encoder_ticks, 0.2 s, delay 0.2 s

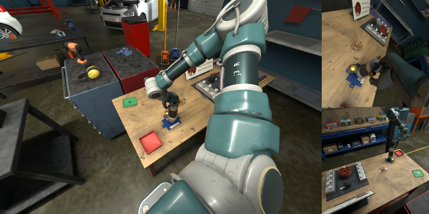R joints -48 133 19 121 79 -78 157, 413 -348 1059, 0 1 -100, -8 -100 -1, 14, tips 15 26 124, 15 67 125, 6 44 74, -10 40 66, -21 39 59. Torso joints 835. Base. Head -38 50. Camera 114 -52 1552, 50 -39 -77, -62 -79 0
1499,3557,2264,3422,2951,1156,3831,14,15,26,124,15,67,125,6,44,74,-10,40,66,-21,39,59,835,0,0,2048,1615,2617

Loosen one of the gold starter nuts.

1498,3557,2264,3421,2952,1157,3830,7,15,31,124,15,62,125,6,44,74,-10,40,67,-21,39,59,835,0,0,2048,1617,2617
